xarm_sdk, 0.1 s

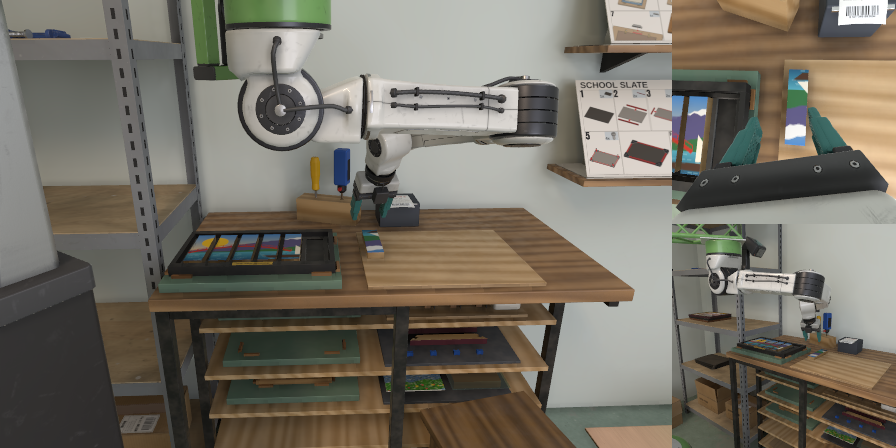R 782 105 969, 34 38 -86, 74 -67 0, 66. Base. Camera -200 -433 1335, 79 51 -34, 54 -84 0
arm.set_servo_cartesian([782.0, 105.4, 968.8, -179.7, -30.5, 47.7])
arm.set_gripper_position(594)
base.move(0.0, 0.0, 0.0)

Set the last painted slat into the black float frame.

arm.set_servo_cartesian([794.0, 98.9, 957.4, -180.0, -30.1, 37.6])
